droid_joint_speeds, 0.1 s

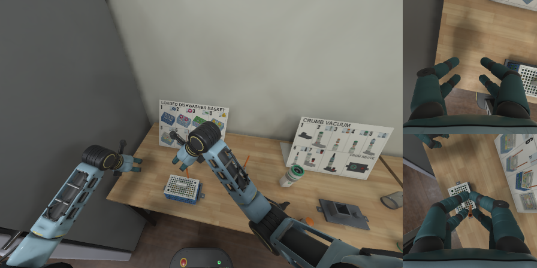R joints 25 -6 -39 107 19 -103 81, 433 77 452, 24 39 -89, 86 -52 0, 0, tips 19 -8 130, 19 6 130, -19 11 131, -19 -9 131. L joints -3 37 -4 118 31 -85 109, 460 317 355, 39 0 -92, 0 -100 0, 36, tips 19 26 131, 19 -26 131, -19 -26 131, -19 26 131. Torso joints 841. Base. Head 0 47. Camera 133 2 926, 68 0 -73, 0 -100 0

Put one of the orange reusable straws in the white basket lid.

[0.32, -0.19, -0.58, -0.41, 0.09, 0.22, 0.45, 1.00, 0.000, 0.000, 0.000, 0.000, 0.000, 0.000, 0.000, 0.000, 0.000, 0.000, 0.000, 0.000, 0.01, 0.00, 0.00, 0.00, 0.00, -0.01, 0.00, 0.68, 0.000, 0.000, 0.000, 0.000, 0.000, 0.000, 0.000, 0.000, 0.000, 0.000, 0.000, 0.000, -0.004, 0.000, 0.000, 0.00, 0.00, 0.00]
